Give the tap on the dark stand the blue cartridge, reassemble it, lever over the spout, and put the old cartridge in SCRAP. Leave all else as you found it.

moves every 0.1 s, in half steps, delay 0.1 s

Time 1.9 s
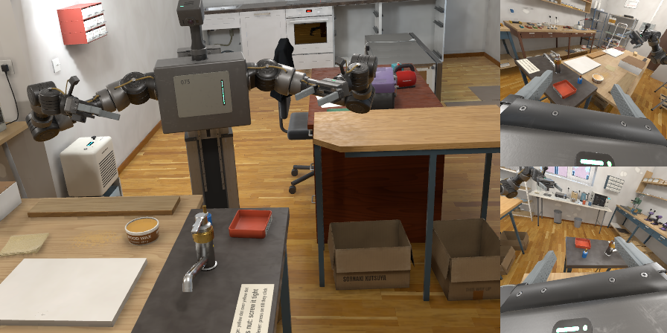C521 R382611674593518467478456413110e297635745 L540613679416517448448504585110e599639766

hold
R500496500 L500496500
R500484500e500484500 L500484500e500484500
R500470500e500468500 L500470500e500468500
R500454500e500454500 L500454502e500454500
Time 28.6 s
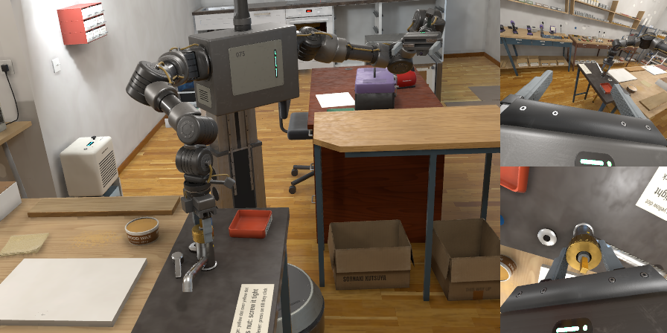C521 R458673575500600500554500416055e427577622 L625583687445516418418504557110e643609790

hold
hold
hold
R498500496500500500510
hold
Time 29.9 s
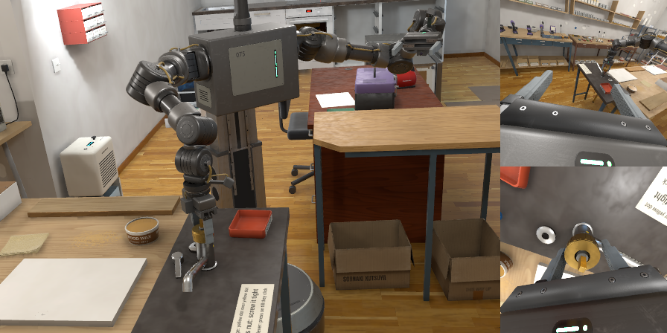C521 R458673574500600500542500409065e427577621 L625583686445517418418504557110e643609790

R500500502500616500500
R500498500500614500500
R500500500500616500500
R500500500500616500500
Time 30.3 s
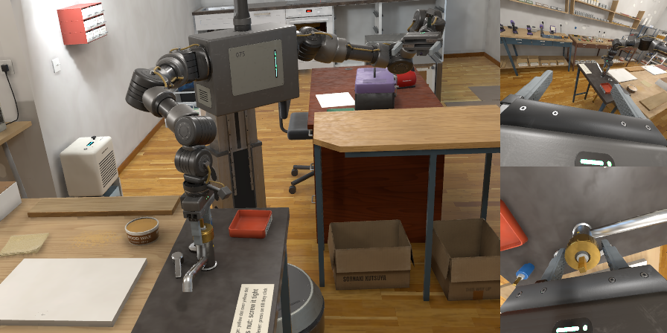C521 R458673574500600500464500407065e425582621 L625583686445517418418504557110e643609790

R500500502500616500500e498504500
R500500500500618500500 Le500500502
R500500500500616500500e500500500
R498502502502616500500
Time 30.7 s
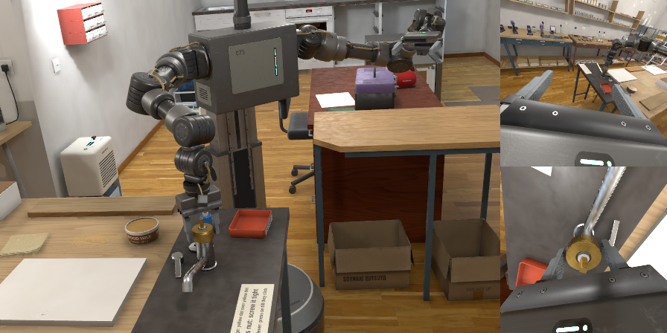C521 R458672574500600500407500463065e425584621 L625583686445517418418504556110e642608791

R502494498500616500500e500490498
R498502500500616500500e500496502
R500500500500616500500
R500500502502616500500e502500500
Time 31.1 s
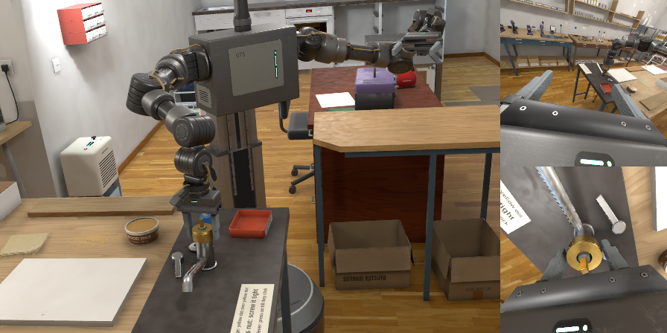C521 R458673574500600500409500542065e425584621 L625583686445517418418504557110e643609790

R500500502502616500500
R500498500500616502500e504492500
R498500500500616502500
R500500500500616500500e500496500
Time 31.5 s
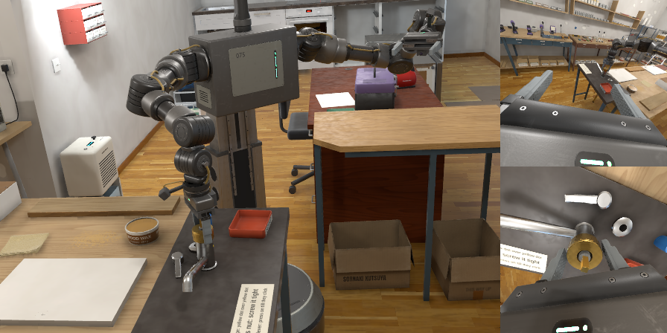C521 R458673574500600500469500595065e425584621 L625583686445517418418504557110e643609790

R500502502500616500500
R500500500500618500500e500496500
R498500500500614500500e500496502
R500498498500614500500
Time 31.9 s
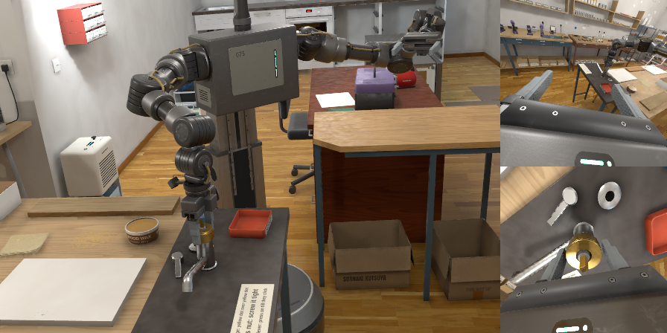C521 R458673574500600500549500587065e425584621 L625583686445517418418504557110e643609791

R500500500500616500500e500500500
R500502500500616500500
R500498500500616500500e500496502
R500498502502618500500
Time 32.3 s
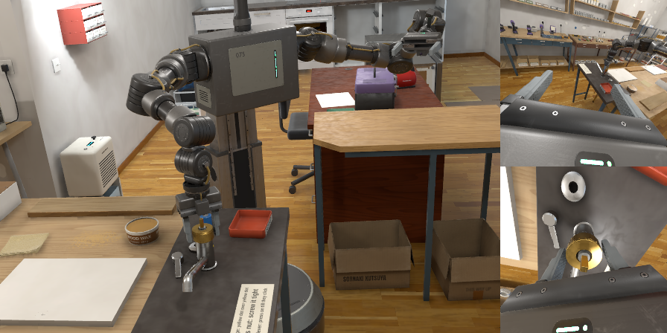C521 R458673574500600500597500525065e425585621 L625583686445517418418504557110e643609790

R500498500500592500500
R500500500500548500500
hold
hold
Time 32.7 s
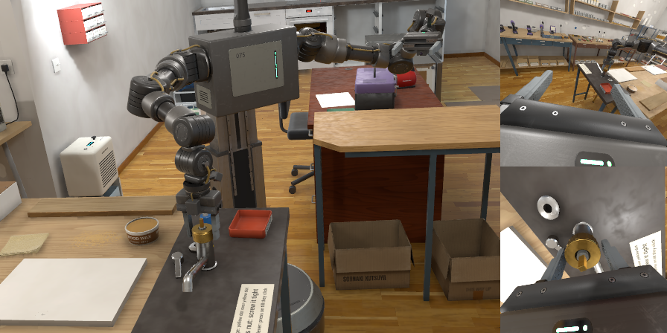C521 R458673574500600500593500464065e425586621 L625583686445517418418504557110e643609790

hold
R500500502500498500460
R500500502500500500460
R500500500500500500460
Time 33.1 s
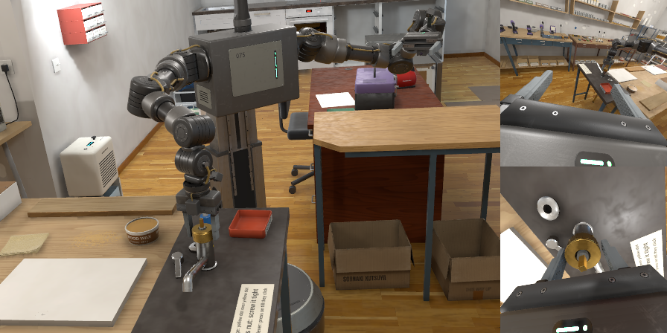C521 R458673574500600500593500464057e425586621 L625583686445517418418504557110e643609790

R502500500500500500490
R502498500500490500490
R502496502500476500490
R502496502500448500500e500484498
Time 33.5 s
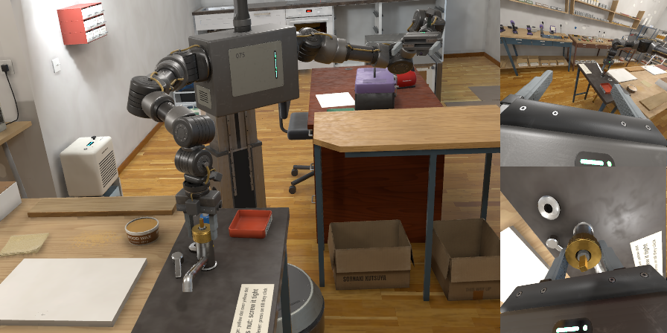C521 R458673574500600500595500468056e425586621 L624583686445517418418504557110e643609790

R500496502500416498500
R500496502500394498500
R500496502500386498500
R500496502500386498500e504478502
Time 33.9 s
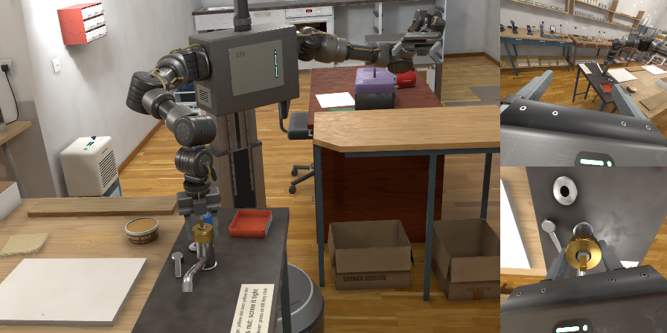C521 R458673574500600500596500526056e425583621 L625583686445517418418504557110e643609791

R500496502500386498500
R500496502500386498500
R500496502500386498500
R498496502500386498500e498494500
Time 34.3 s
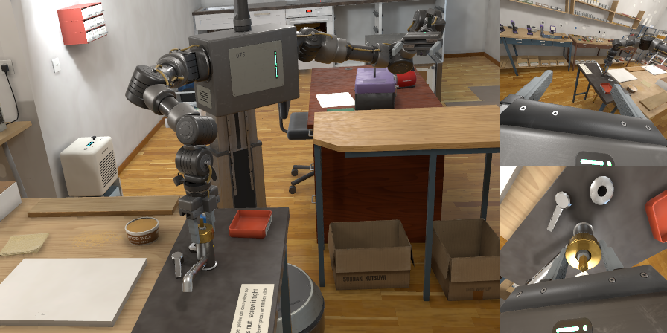C521 R458673574500600500548500588056e426579621 L625583686445517418418504557110e643609790

R498496500500386500500e498504500 Le500500498
R498496500500386500500
R498496500502386500500e500502500
R498496500502386500500
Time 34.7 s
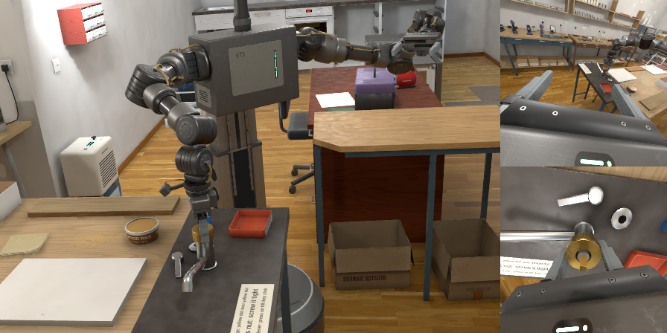C521 R458673575500600500470500595056e426579622 L625583686445517418418504557110e643609790

R498496498502386500500e504498500
R498498498500386500500e502500500
R498498498500386500500
R498498498500384500500e502500500
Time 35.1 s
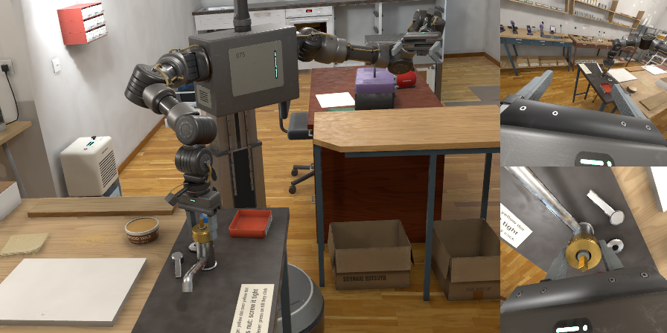C521 R458673575500600500411500545056e426579622 L625583686445517418418504557110e643609790

R500498498500386500500e500502500
R500498498500388500500e502502500
R500498498500386500500e500500500
R500498498500386500500
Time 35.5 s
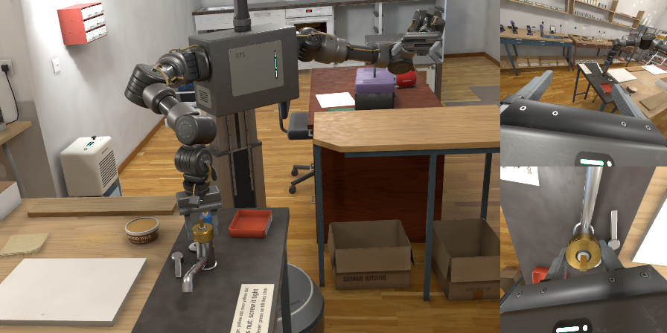C521 R458673575500600500406500467056e426578622 L624583686445517418418504557110e643609790

R502498498500384500500e500500500
R502498498500384498500
R502498498500386498500e500500500
R502498498500386498500e500500500
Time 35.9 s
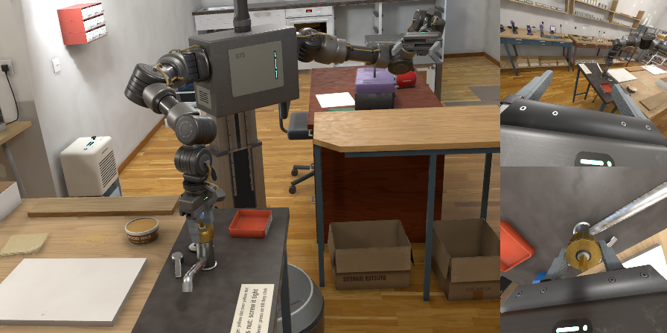C521 R457672575500600500459500409056e426578622 L624583686445517418418504557110e643609790

R502498500500386498500
R504498500500384498500
R504498500500386498500
R504498500500410500500
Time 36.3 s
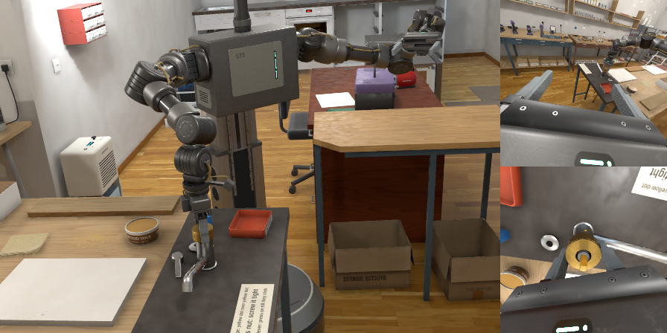C521 R457672574500600500537500407056e426577622 L624583686445517418418504557110e643609790

R502498502500452500500
hold
R502498502500498500500
hold
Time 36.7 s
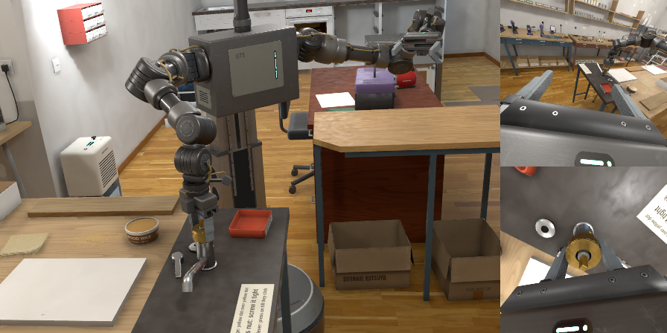C521 R457672574500600500564500423056e427574622 L624583686445517418418504557110e643609790

hold
R502498502500502500510
hold
hold
hold
